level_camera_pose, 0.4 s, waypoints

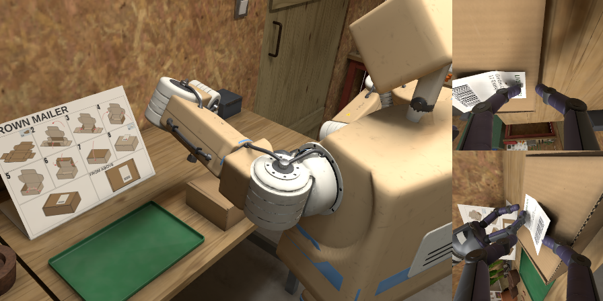R 117 675 952, -78 51 37, 43 86 -27, 37, tips 0 -23 146, 0 30 147. L 38 707 1020, 27 90 34, -74 -3 67, 21, tips 0 20 147, 0 -18 145. Base. Camera 1603, 4 54 84, 100 -8 0
R529669488422551537543586473037t500500500i500500500 L510677505527590534426497567021t500500500i500500500 B500500500

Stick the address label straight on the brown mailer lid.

R530669487423552537544585472030i500493498 L509680505526590534426496567023t500499500i500498503
